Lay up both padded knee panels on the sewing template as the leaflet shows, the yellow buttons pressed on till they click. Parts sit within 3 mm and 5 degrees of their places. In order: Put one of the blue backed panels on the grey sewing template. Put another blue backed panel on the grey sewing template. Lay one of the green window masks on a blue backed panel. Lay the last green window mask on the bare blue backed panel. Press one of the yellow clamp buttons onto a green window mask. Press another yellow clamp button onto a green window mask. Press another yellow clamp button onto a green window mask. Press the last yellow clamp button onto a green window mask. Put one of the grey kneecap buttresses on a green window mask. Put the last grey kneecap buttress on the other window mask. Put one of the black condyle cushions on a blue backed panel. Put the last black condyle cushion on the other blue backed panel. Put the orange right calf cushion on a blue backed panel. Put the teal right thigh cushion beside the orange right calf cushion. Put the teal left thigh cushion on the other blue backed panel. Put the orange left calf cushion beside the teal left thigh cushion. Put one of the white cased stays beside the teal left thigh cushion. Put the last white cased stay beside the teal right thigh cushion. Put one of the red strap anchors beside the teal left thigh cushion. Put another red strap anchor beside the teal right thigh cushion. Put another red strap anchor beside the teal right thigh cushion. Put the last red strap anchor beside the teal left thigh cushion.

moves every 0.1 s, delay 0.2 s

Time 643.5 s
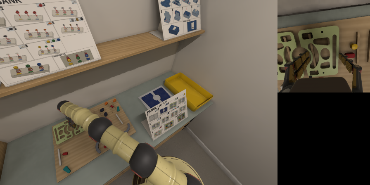C550 R372716341499600500588501547107e460616290

R503489499
R505484500
R512482503501501500500
R521480507
R533482512500502500500
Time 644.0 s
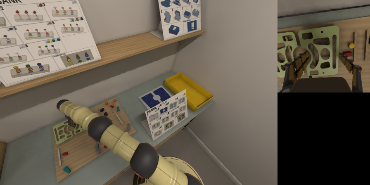C550 R373713341499600500588501547107e461613290

R544483517
R553486521
R558487523
R560489524500499499500
R561490524
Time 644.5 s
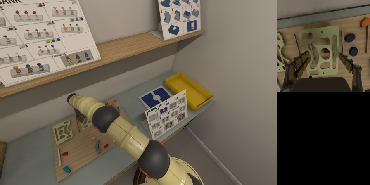C550 R393705350498600500589502545107e471595293

R561492524
R561493525500499499500
R561493525
R561494525
R561494525
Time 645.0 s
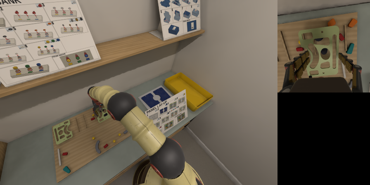C550 R424702364498600500589502546107e487580299

R562495524
R562495524
R561496525
R561497525
R561498525
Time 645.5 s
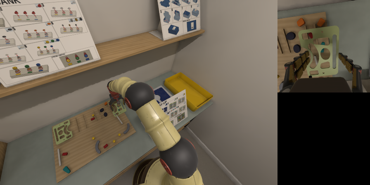C550 R456701377498600500589502546107e503573304

R561497525
R561497525
R561498525
R562499525
R561500525501499499500
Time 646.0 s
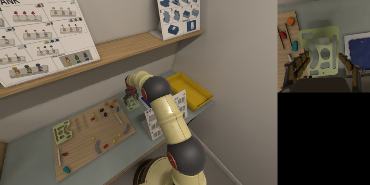C550 R487701391498600500589502546107e519571311

R561500524
R561500524
R561500525500500499500
R561502525
R561503525
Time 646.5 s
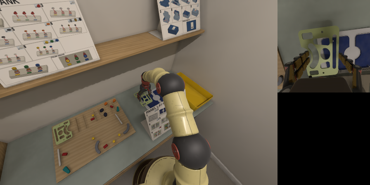C550 R518702405499600500588501547107e534573318

R561504524
R561504524501499499500
R558506522
R553507521
R544509518
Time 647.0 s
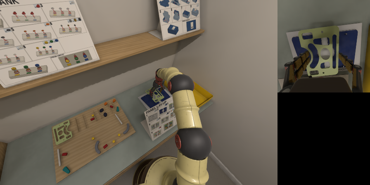C550 R549705418499600500587501548107e549582326

R535509514
R525509509501501499500
R515509505
R507506502501501500500
hold
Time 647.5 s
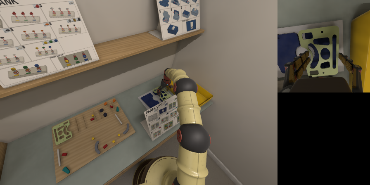C550 R568710426500600500588500548107e559593332

R501498499
hold
hold
hold
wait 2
R500501498
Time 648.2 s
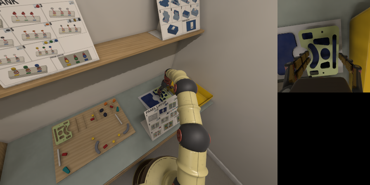C550 R569712427500600500588500547107e560594333

R499505498
R499507498
R500505499
R501505499
R501505498
R500505498
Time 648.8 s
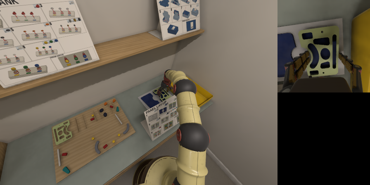C550 R569715427500600500588500547107e560596334

R500502499
R501500499
hold
hold
hold
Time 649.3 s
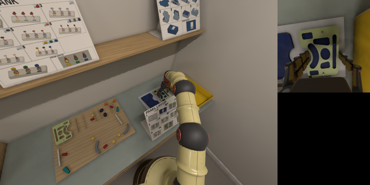C550 R569718427499600500588500547107e560598334

hold
R500499498500500500510
R500499498500500500505
hold
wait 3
R501496499
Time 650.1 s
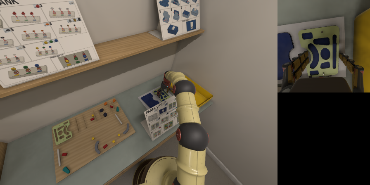C550 R569718427499600500588500547112e560598334

R501493499
R501488499
R501483498
R497478497
R490472494500499500500
R478469489500498500500
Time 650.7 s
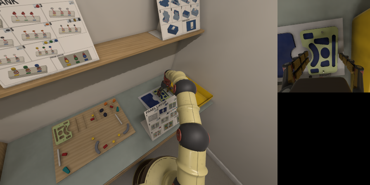C550 R569714427499600500588500547112e560596333

R465468484500497500500
R454472479
R446475476500498500500
R442479473
R441482473499498500500
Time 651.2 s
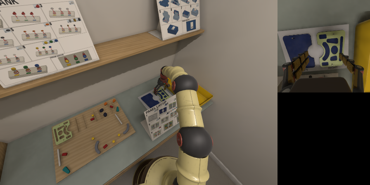C550 R552699420500600501586500550112e550579325

R441484473
R440486473499498501500
R439488472
R439490472499498501500
R439491473
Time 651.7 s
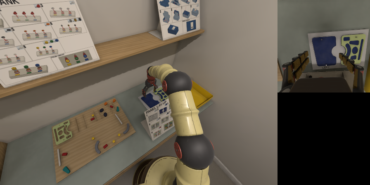C550 R524691407500600501585499553112e538570317

R439492473500498501500
R439492472500498501500
R439493471
R439494472499498501500
R439495473
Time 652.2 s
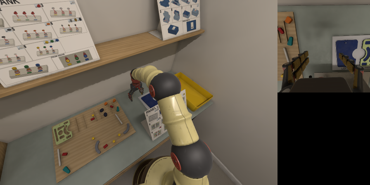C550 R492688393500600501583499555112e524565308

R439496473500498501500
R438496472500498501500
R439496472
R439496472500498500500
R439498472
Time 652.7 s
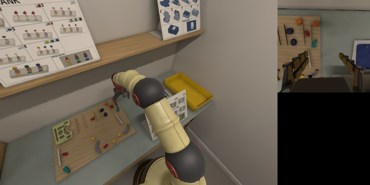C550 R460686379500600501582499558112e509565301

R439499472500499501500
R439500473
R439500473500499501500
R439501472
R439502472
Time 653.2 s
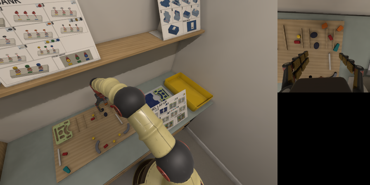C550 R428686366501600501581499559112e493571296

R440503472
R440504472
R443506473
R448508476500499501500
R456509480
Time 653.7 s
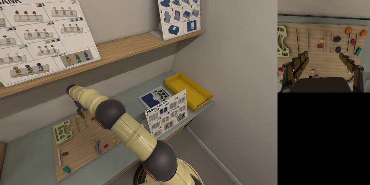C550 R396688351501600501580499560112e476584291

R465509484500499502500
R476509487
R487509492500499501500
R495506496
hold
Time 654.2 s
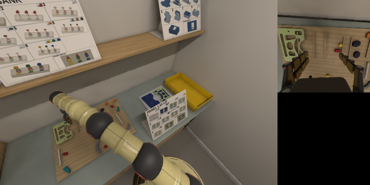C550 R375693342501600500579499561112e464602288

hold
R502498498
hold
B499501500
B496505500
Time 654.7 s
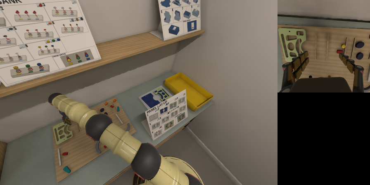C550 R373695341500600500579500561112e462605288

B491510500
B486515500
B482519500
B479523500
B476526500
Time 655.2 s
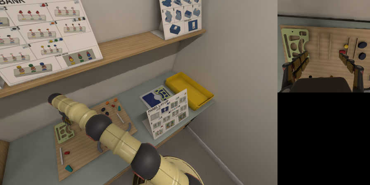C550 R372695341500600500579500561112e461605287

B474528500
B473529500
B474529500
B475528500
B477526500
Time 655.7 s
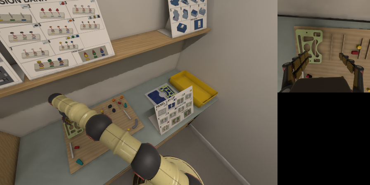C550 R373695341500600500579500561112e462605288

B479523500
B483518500
B487514500
B492509500
hold
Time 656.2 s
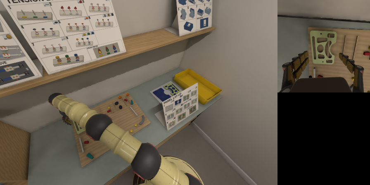C550 R373695342500600500579499561112e463604289

hold
hold
hold
hold
hold
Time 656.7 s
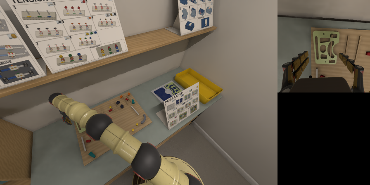C550 R373695342500600500579500561112e462604288

R502498498
hold
hold
hold
R502499498
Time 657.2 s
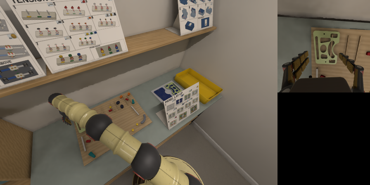C550 R373695341500600500579500561112e462604288

R503505497
R504513497
R504521497
R502524498
R502520498
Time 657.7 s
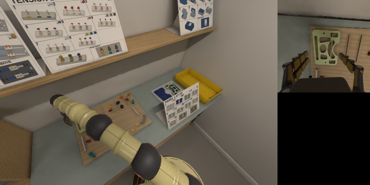C550 R373699341500600500579500561112e462605288

R501513499
hold
R503500498
hold
R502498498
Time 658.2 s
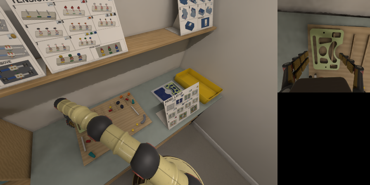C550 R373708341500600500579500561112e461610289

hold
hold
hold
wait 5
R502502499
R502507498499500501500
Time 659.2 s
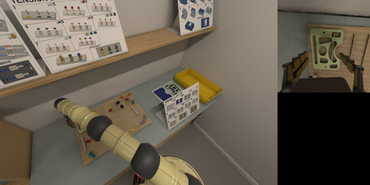C550 R374708341500600500579500561112e461609289

R502510498
R502509498
R501508498
R501507498
R502506498
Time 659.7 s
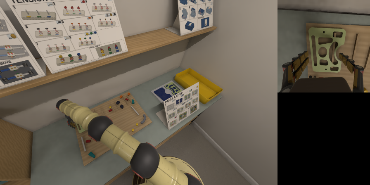C550 R374712341500600499579501561112e461612289

R502504498
hold
R501499499
hold
hold
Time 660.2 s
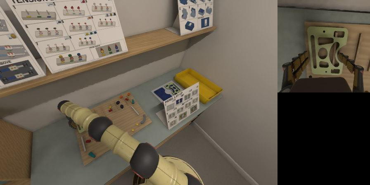C550 R374716341500600499579501561112e461614290

hold
R502498498
hold
hold
hold
R502498498500500500479
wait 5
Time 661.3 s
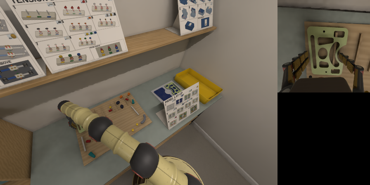C550 R374716341500600499579501561109e460614290

hold
hold
hold
hold
R501496499
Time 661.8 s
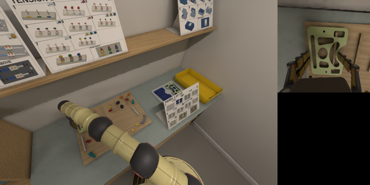C550 R374716341500600499579501561101e460614290

R501493499
R503489499
R505485499
R511482502
R520480507500502500500
R533482513
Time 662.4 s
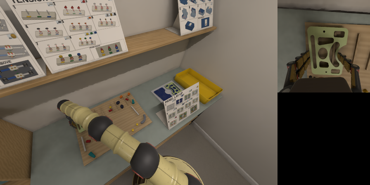C550 R374713341500600499579501561101e461611289

R544484517500501500500
R551485520
R557487523
R559489524
R560491524500499499500
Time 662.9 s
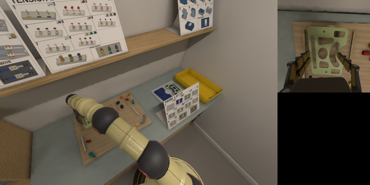C550 R392705348499600499580501560101e472594292

R560492524
R560492524
R560493524
R561494524500499499500
R561495524
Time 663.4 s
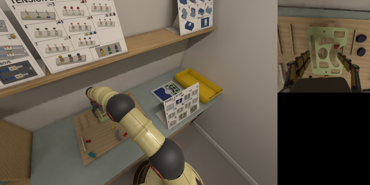C550 R422702362499600499579501561101e488580298

R561495524
R560496525
R560496525
R560497524
R560497524
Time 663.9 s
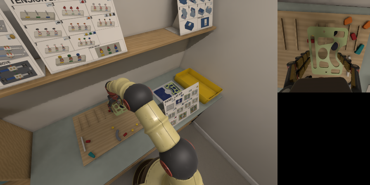C550 R456700377499600499579502561101e507572305

R561498524
R561498524
R560498524
R560498524501500499500
R560499525
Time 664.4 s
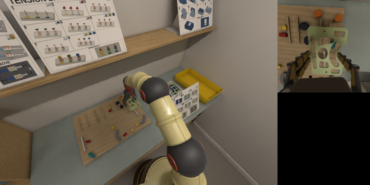C550 R483700388499600499579502562101e519571310

R560500525
R560501524
R560502524
R560502524501499500500
R560503524
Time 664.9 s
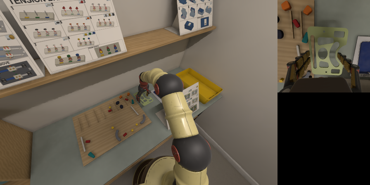C550 R514701402499600499579501562101e533573317

R560503524501499499500
R560504524
R557506522
R552508521
R544509517
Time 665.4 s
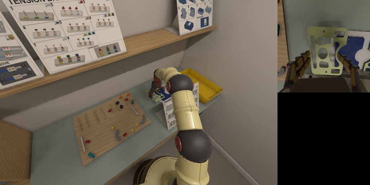C550 R545704415499600499578501563101e548581325

R535509514
R524509509
R514509504501501500500
R507506501
hold
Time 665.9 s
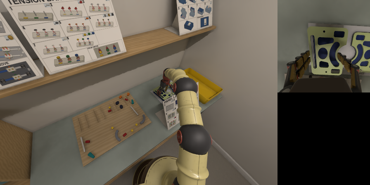C550 R565709424499600499578501563101e558591331

R501498499
hold
hold
hold
R500498499
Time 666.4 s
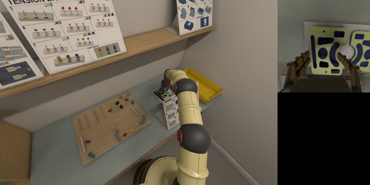C550 R567712425499600500578500562101e560593332

R499498499
hold
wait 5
R501499497
R502501495499500500500
R502502495
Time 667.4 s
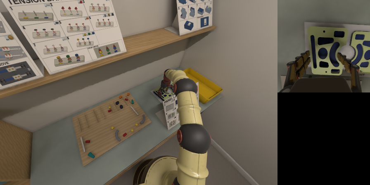C550 R567712425499600500578500562101e559593332

R502502496
R501503498
R501504498
R500505498
R500505498
